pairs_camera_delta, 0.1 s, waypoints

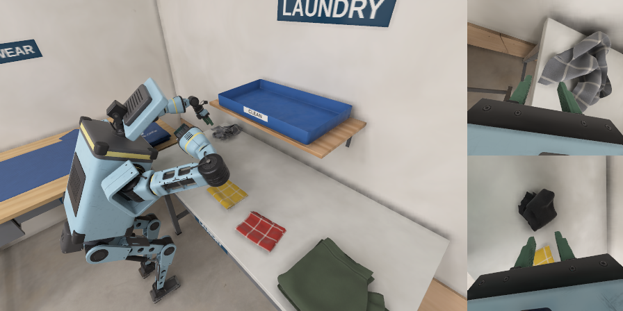R -154 -4 1219, 36 48 80, 68 -72 12, 39. L -180 -242 1715, 50 67 54, 59 19 -78, 52. Base. Camera 860, -6 -80 -59

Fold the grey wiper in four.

R: position x=+0 y=+0 z=+0 | L: position x=+0 y=+13 z=+13 rotation rx=-6.1 ry=+6.2 rz=-7.5 grip=+5 | base forward=-1 left=-1 turn_left=+0.0
